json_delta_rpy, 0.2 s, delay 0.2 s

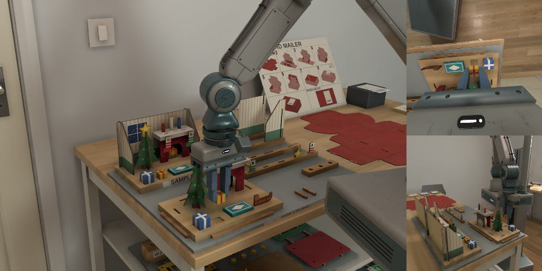R 220 446 93, 0 0 -100, -31 95 0, 20. Camera -577 711 549, 90 -26 -36, -27 -96 1

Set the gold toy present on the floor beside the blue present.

{"arm": {"position": {"x": 0.2, "y": 0.6, "z": -9.1}, "grip": 0.12}}
